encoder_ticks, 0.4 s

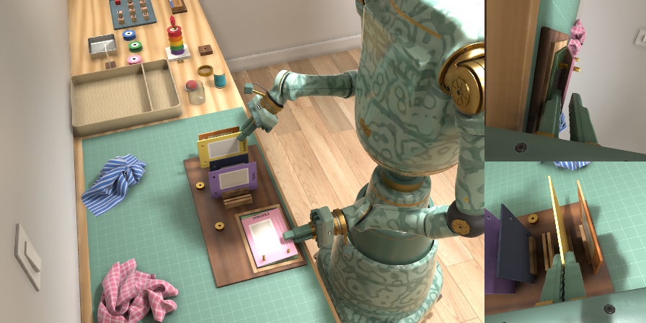R joints -8 1 -7 120 15 -75 29, 435 -207 114, 70 0 -71, 0 -100 -1, 2. L joints 0 20 -55 81 -77 -64 47, 401 134 33, 100 1 -10, 10 0 100, 12. Torso joints 413. Base. Camera 678 912 1125, -15 -70 -70, -96 26 -5
1954,2058,1965,3414,2217,1198,2374,2,2053,2271,1422,2967,1176,1317,2581,12,413,0,0,2048

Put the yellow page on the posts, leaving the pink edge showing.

2026,2007,1985,3564,2329,911,2421,0,2012,2268,1415,2999,1167,1288,2572,12,413,0,0,2048
